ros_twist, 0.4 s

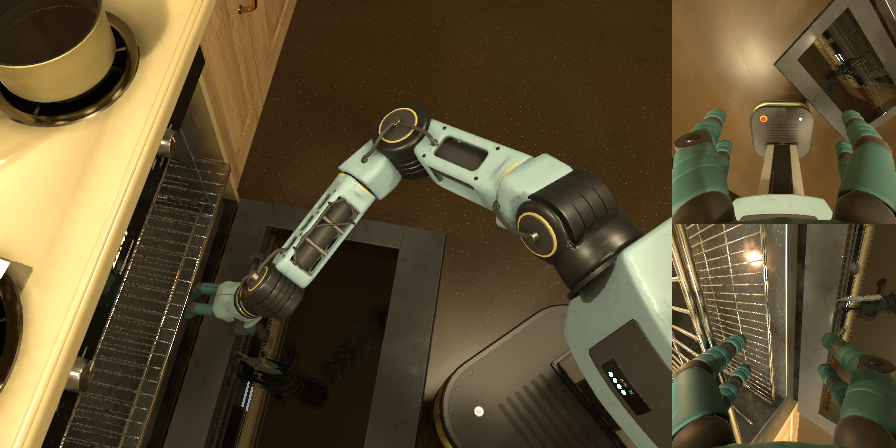R 486 -510 482, 40 -40 -82, -58 58 -57, 75, tips 19 -45 131, 19 46 131, -19 46 131, -19 -45 132. L 411 -11 838, 0 0 -100, 0 -100 0, 112, tips 19 66 131, 19 -66 131, -19 -66 131, -19 66 131. Camera 491 -107 1549, -24 -36 -90, -84 55 0

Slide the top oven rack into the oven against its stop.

right_twist: {linear: {x: 0.096, y: -0.096, z: 0.000}, angular: {x: 0.00, y: 0.00, z: 0.00}}
right_gripper: {position: 0.076}
right_thumb: {thumb_x: 0.000, thumb_y: 0.000, thumb_z: 0.000}
right_index: {index_x: 0.000, index_y: 0.000, index_z: 0.000}
right_middle: {middle_x: 0.000, middle_y: 0.000, middle_z: 0.000}
right_ring: {ring_x: 0.000, ring_y: 0.000, ring_z: 0.000}
left_twist: {linear: {x: 0.000, y: 0.000, z: 0.000}, angular: {x: 0.00, y: 0.00, z: 0.00}}
left_gripper: {position: 0.112}
left_thumb: {thumb_x: 0.000, thumb_y: 0.000, thumb_z: 0.000}
left_index: {index_x: 0.000, index_y: 0.000, index_z: 0.000}
left_middle: {middle_x: 0.000, middle_y: 0.000, middle_z: 0.000}
left_ring: {ring_x: 0.000, ring_y: 0.000, ring_z: 0.000}
